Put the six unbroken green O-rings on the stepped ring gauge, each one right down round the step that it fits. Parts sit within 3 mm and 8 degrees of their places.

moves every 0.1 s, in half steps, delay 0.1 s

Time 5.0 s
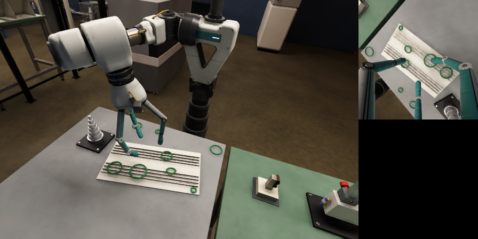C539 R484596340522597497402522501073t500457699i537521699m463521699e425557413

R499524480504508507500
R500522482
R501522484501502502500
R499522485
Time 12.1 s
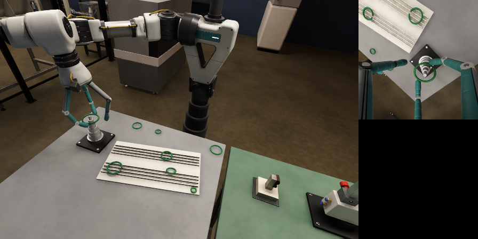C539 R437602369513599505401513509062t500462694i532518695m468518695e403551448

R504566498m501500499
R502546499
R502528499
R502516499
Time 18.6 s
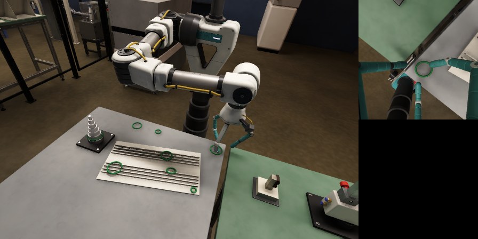C539 R553623366500600500401500512058t500465681i531518681m470518681e467557388

R501520502
R501538502498498501500
R501544502
R502534499
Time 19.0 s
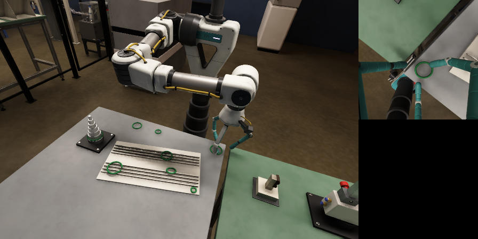C539 R553626366500600500401500511058t500465681i531518681m470518681e467559388

R503518501
hold
R503504501
hold
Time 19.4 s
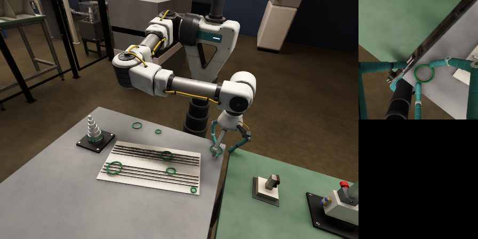C539 R553630366500600500401500511058t500465681i531518680m470518680e467560389

hold
R503506501t500504490i496498492m503498492
R503510501t500502499i497498499m503498499
R503510501t500502500i497499499m502499499
R503508501t500501501i498499500m502499500
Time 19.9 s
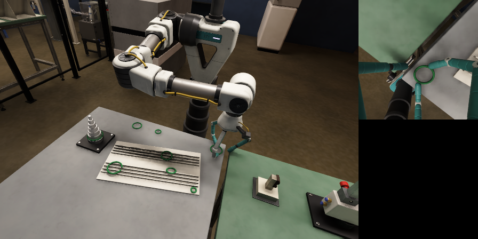C539 R553631366500600500401500511053t500467677i528516676m472516676e467561389

R503510501
R502512499
R503510501i499500500m501500500
R503510501t500500499i499500500m501500500
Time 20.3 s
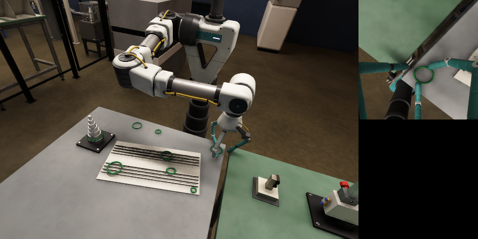C539 R553632366500600499401500511050t500469676i527516675m473515674e467561389

R503512501
Ri499500500m501500500
R503506501t500500499i499499500
R503502501
R503494501m501500500
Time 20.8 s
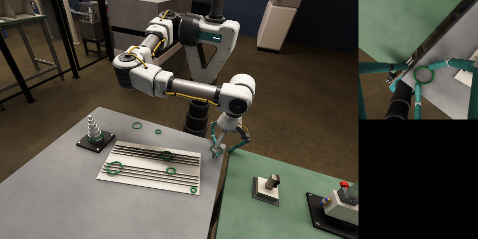C539 R553632366500600499401500511050t500469675i527515673m473515673e467561389

R503484501t500500499i499500500
R503468501
R503458501i499500499
R501466502
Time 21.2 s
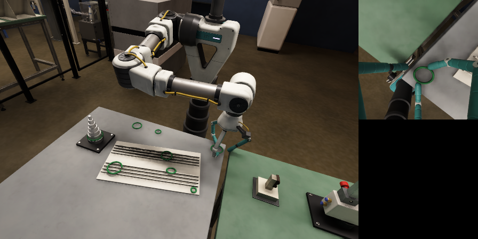C539 R553630366500600500401500511049t500469674i527515673m473515673e467560389

hold
hold
R503498501
hold
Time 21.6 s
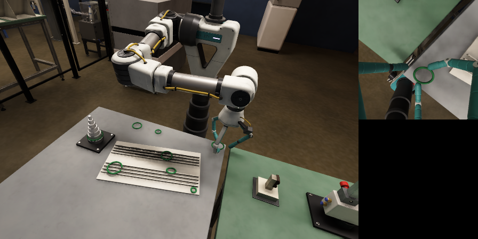C539 R553626366500600500401500511049t500469673i526515673m473515673e467558388

hold
R474492502
R444484505
R408476506m501500499
R386472506
R374468505
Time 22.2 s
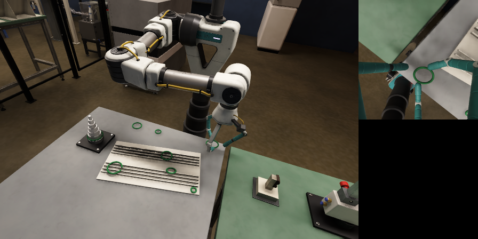C539 R545624366500600499401500511049t500469673i526515673m473515673e459557391

R370466506
R368466507t500501499
R368466507
R368464507i499500499
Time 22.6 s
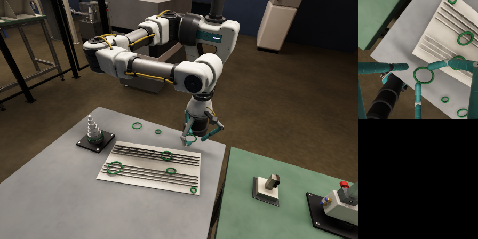C539 R522619367501600499401501511048t500469673i526515673m474515672e440554401

R370464506
R370466506
R370466506
R368466507
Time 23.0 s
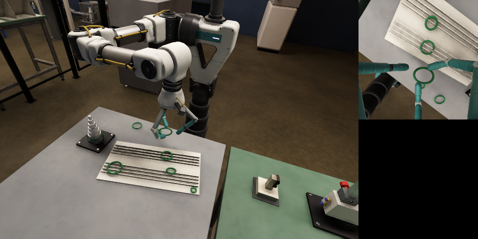C539 R499613367501600499401501511047t500470672i526515672m474515672e423551414

R368466507
R368466507
R370466506
R370464506
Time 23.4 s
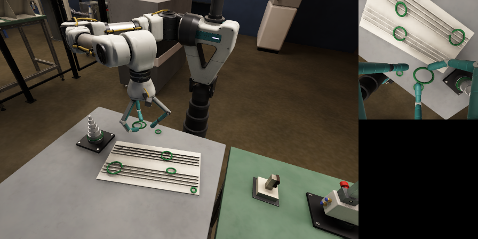C539 R475608368501600499401501511047t500470672i526515672m474515672e412548429

R370464506
R370464507501500502500e469480570
R375468507
R395476506
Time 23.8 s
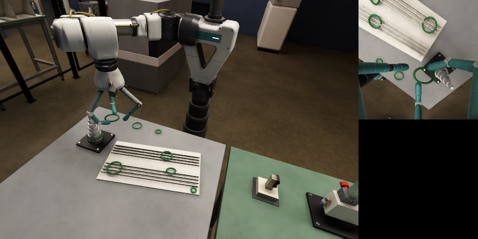C539 R452602369501600499401501511047t500470672i526515672m474515672e405545443

R419488504
R454494502
hold
hold
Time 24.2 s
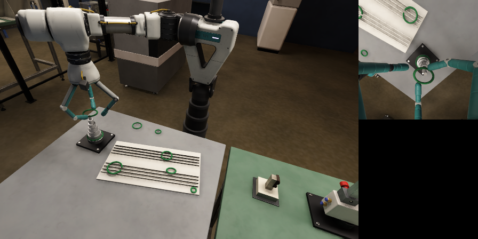C539 R436599369500600500401500511047t500470672i526515672m474515672e402544450

R503498501
hold
hold
R503518501506500499500
R504540498515500499500
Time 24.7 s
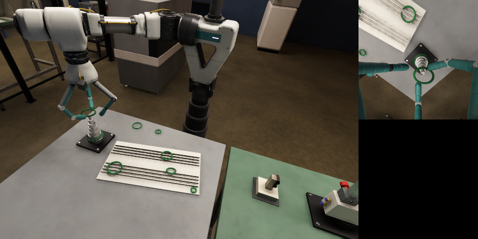C539 R435599369500600500401500511047t500470672i526515672m474515672e402544450

R503562496523500497500
R503572496526500498500
R503568501
R503558501509500500500m501499499
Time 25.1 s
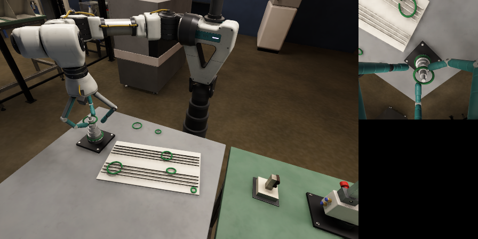C539 R435608369501599511401500511048t500470672i526515672m473515672e404547444

R502540499
R503526496
R503516496
R502510499
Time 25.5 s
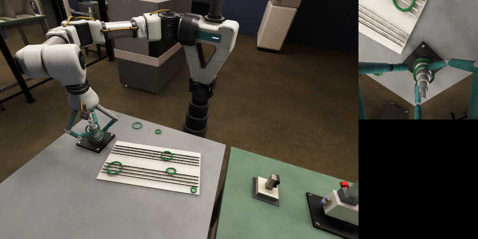C539 R435617369502599515401500511048t500470672i527515672m473515672e405551442

R503506501
R502504504
R504502507m502500500
R504502512498500501500
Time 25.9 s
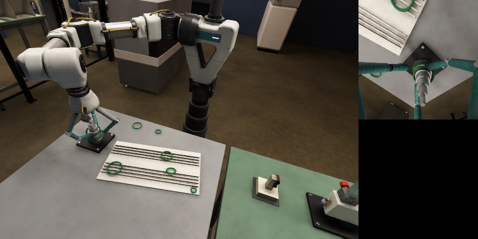C539 R435619369502599515401500511049t500470672i527515672m473514671e405551442

R504502512488500502500
R505502509477500503500
R503502505474500502500
R502504499480500501500i497499499
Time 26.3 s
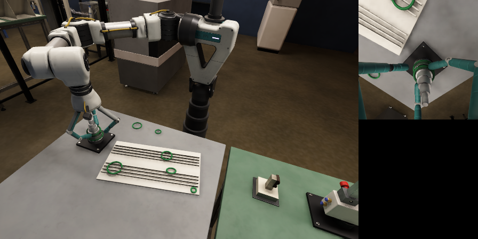C539 R436619370501600509401500511049t500470672i528515672m473515672e403552447

R501508497489500501500
R503512496
hold
R503504501
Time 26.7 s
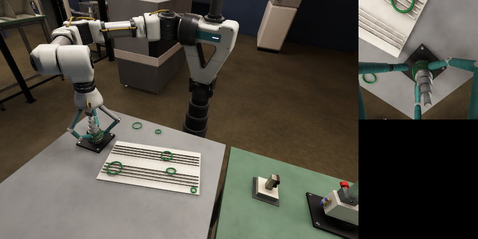C539 R435621369500600500401500511049t500470672i528515672m472515672e402552451

R503500501
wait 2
R499500503t500499501i498500501m502500501
R495498503t500497505i500501505m500501505
R487498505t500495509i503503510m498503510
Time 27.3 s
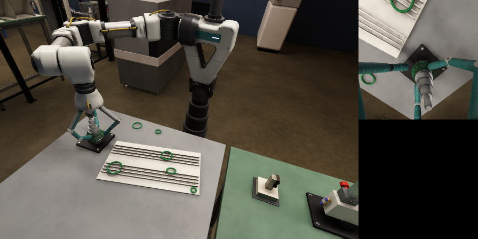C539 R435622369500600500401500511050t500469673i528514672m472514672e402553451

R478494505t500495510i504504511m497504511
R480476506t500497506i503505509m497504509
R490446503m499501503
R501416502i499500500e498466501
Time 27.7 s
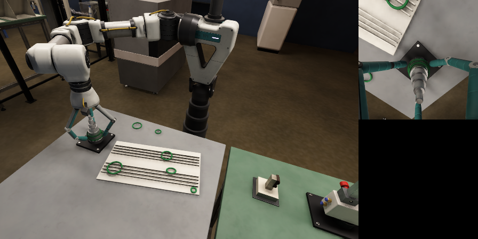C539 R432620370500600500401500511061t500464684i532519684m468519684e401552453

R503402501e499460498
R504394500
R503400501
R504428503500500500500
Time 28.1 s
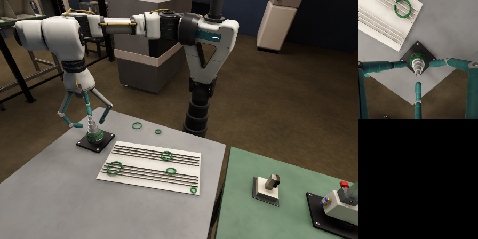C539 R432603370500600500401500511060t500464684i531518684m468518684e401546452

R503462501
hold
hold
hold
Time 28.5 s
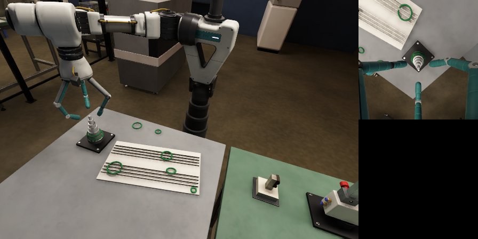C539 R432597370500600500401500511060t500464684i531518684m468518684e402543451

hold
R530496518t500505487i496497487m504497487
R557496535500502500500
R587498554t500502499i498498499m503499499
R602502564t500508497i491495496m510495496
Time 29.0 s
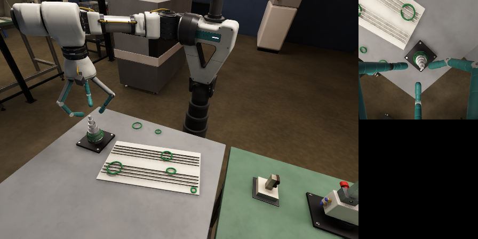C539 R435597372500600500401500511050t500468673i527515673m473515674e401543452

R607522566500502500500t500501497i500500497m501500497
R602544564t500499494
R593570560502504499500e498526505
R584586553
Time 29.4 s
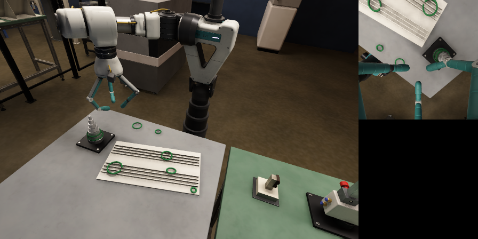C539 R453600383499600499401499512045t500470670i525514670m475514671e401545453

R578596549502504499500
R571596544
R554588533
R534572521
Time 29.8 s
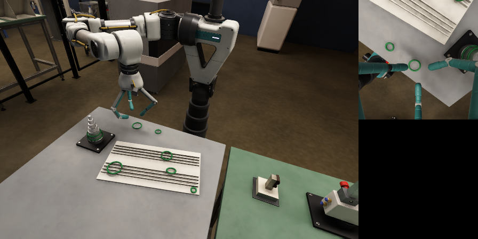C539 R466616392499600500401499514050t500468670i527516670m473516671e402551451

R516546509
hold
R503504501
hold
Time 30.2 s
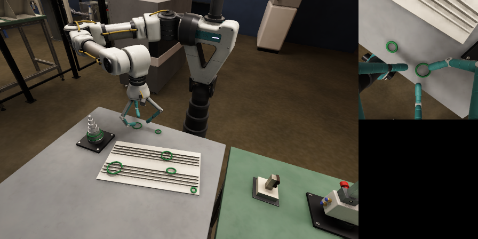C539 R470626394500600500401499514050t500468670i527516670m473516671e402556450

hold
R501520502
R503538501499502498500
R503546501
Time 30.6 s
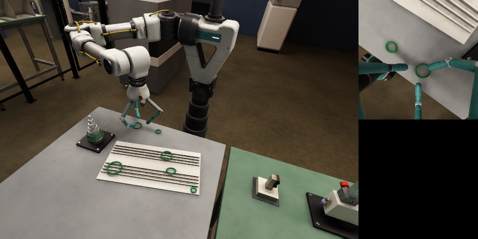C539 R470628394500600500401500514050t500468670i527516670m473516671e402556451

R503536501
R503520501
hold
hold
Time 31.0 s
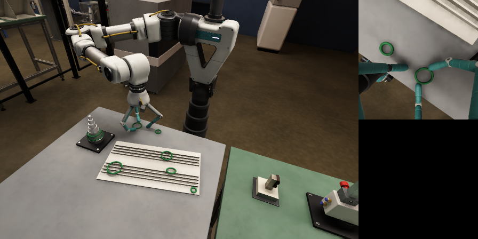C539 R470633394501600500401501515049t500469669i527516670m474516670e403559452

R501506502t500503498i498498498m502498498
Rt500502499i498498499m502498499
hold
R501504502t500501499i497499499m502499499
